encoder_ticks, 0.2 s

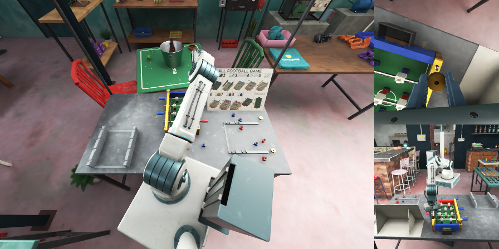R joints 92 68 33 52 -33 67 -21, 200 -675 140, 0 0 -100, -68 -74 0, 25. Torso joints 593. Base. Head -67 56. Camera -49 84 812, 22 -51 -83, -92 -39 0
3092,2827,2424,2645,1669,2806,1807,25,593,0,0,2048,1282,2686

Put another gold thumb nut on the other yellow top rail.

3090,2839,2418,2645,1667,2790,1809,16,593,0,0,2048,1283,2686
